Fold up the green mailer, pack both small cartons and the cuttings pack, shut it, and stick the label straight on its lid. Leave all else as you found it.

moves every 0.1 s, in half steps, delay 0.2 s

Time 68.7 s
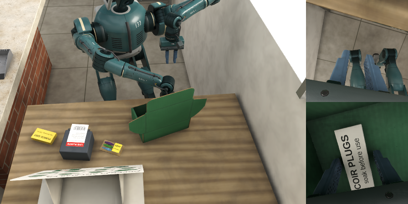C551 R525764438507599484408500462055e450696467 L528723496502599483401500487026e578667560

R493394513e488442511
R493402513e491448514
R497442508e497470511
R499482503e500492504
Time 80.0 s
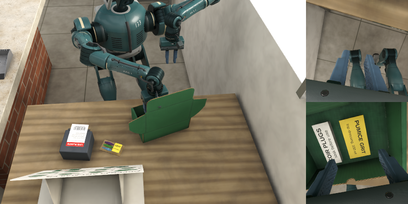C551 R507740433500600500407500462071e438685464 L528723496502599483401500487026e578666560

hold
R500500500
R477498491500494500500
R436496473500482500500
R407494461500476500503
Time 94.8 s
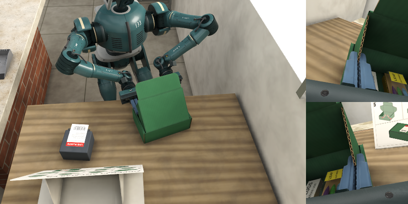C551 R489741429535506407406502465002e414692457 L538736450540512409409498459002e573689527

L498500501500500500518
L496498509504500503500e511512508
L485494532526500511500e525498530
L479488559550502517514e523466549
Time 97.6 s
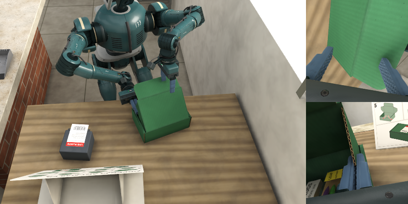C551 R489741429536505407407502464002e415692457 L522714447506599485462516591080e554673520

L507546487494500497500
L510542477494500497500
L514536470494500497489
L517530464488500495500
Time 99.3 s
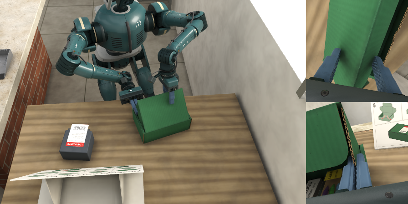C551 R489741429535506406406501465002e415692457 L525729441509597477464525590055e557679518

R490500532529498508500e457502500
R476496544548498518500e440470511
R457488534550498521500 Le496494502
R438482510544498520500 L500502500497500499493
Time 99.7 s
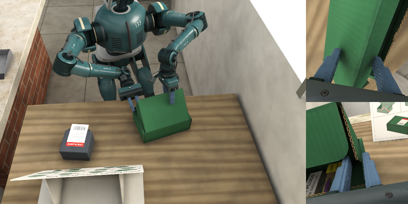C551 R486741435534527410406502465020e407690458 L525729441509597477464525590055e557679518

R423476482534498518500 L498510505491500496500
R420470463523496522500 L495520512483498493500
R429456451509488538503 L494524514479498491500
R436444447497478556504e449462545 L496524513477500490500
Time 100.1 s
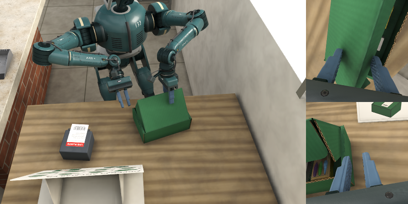C551 R471735433529554421407497463020e383683466 L525731442513595470464533587049e559677521

R428448461492474563500e458464545 L498526513475500491500
R418458477489472565500e452482541 L497526511477500491500
R447478489493482542500e469496523 L497516506487500496500
hold
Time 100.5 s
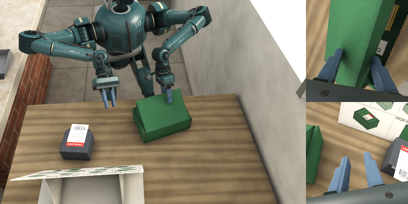C551 R454724424517561423426457449024e371677476 L524736445520586453467551579049e562675525

R499502498500500504500
R500502500499500503503 L502502499502500499500
R500500500500500500500
hold
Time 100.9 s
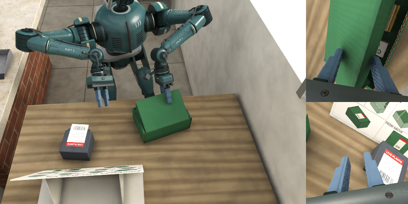C551 R452723424515562423431451447027e370677477 L523736445520585451468553578049e562675525

hold
L500500500
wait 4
R465514498496488527500e477524503 L505512497489500497504
R428526497491476552500e456544512 L510524497483502493509
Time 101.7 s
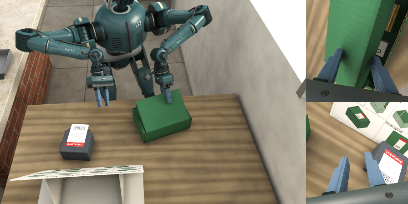C551 R452723424515562423430452447027e370677477 L523736445520585451468553579049e562675525

R417530496490474559500e449552515 L505520502500502500500
R419528497489474562503e453554518 L499510507523500509507
R419530495490474564500e451556523 L498504510532498513500
R423526495492476558500e455558526 L495502512532500513512
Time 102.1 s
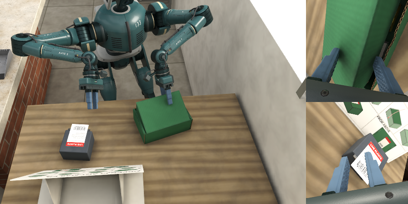C551 R435729423503561421468425441030e360688480 L524740446519585452468552579066e563676525

R453516497493486535500 L492506515534500514500
R487506500498496513500 L491510518534500514507
L491518518532500515500
R502500499500500500500 L492524515532500513500
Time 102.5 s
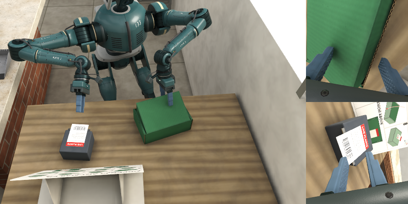C551 R425733423496557418497418443030e353696484 L523740449511596474464528589082e562679522

L495528512523500509500
L497530506514500506500
R500498500 L499526503
L499516503e498504496
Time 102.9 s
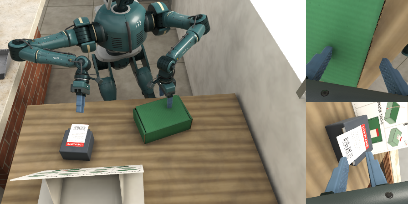C551 R425733423496557418498418443030e354696484 L522746451504600491462510592082e561684518

L499510503e497498499
L498504501
L499486503
L498462501
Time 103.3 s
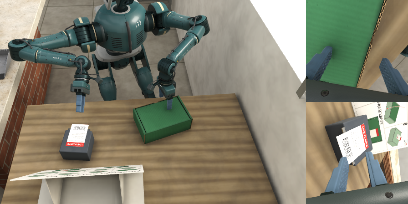C551 R425733423496557418497418443030e353696484 L522747451504600491462510592082e561684518

L500444500
L500448500
L502470499
L500490500
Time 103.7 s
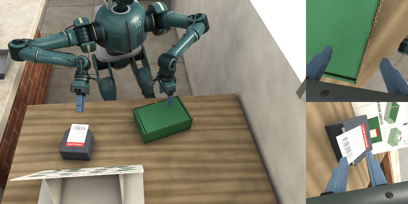C551 R425733423496557418497418443030e353696484 L522737451503600492462509592082e560681519

hold
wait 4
R498500501
hold
L499500498
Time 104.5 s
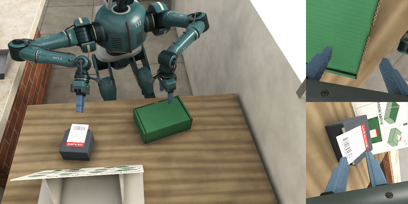C551 R425733423496557418497418443030e353697484 L522736451503600492462509592082e560680519

hold
hold
R499518498485500501500 L515500485495502503485e507500505
R500534496470500502500e502532490 L530498471490502507469e515504508
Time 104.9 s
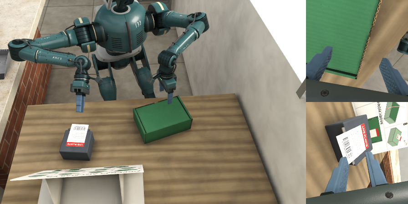C551 R424733423496557418497418443030e353697484 L522736451503600492462509592082e559681519

R501540497464502501500e507540483 L534498466489502508500
R499540498464502501500e509538482 L533498465487502509463
R500536496467500501500e510534481 L533496465487502509500
R502532490469500501496e514532479 L533496465489502508465
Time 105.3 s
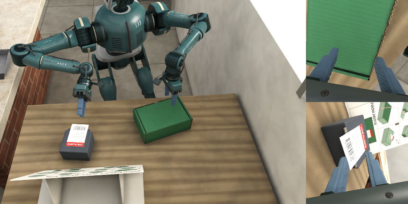C551 R424741422494535407498406465030e355704481 L529735444497599483463514592054e563683520

R501526484473500500500e511532483 L532498465489502508500
R500520478480500501496e510530488 L532498465487502509471
R499510471489500501500 L532496465487502509500
R499504469496500500500 L531498468489502508500
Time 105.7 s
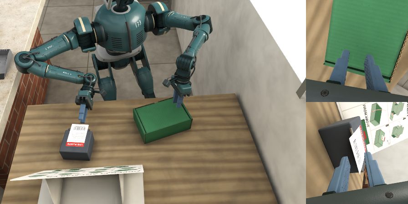C551 R424747419494516401499401484022e357711477 L536735436490596474464520591018e566686521

R500500478 L519498481
hold
L499498498
R498500501500500500478
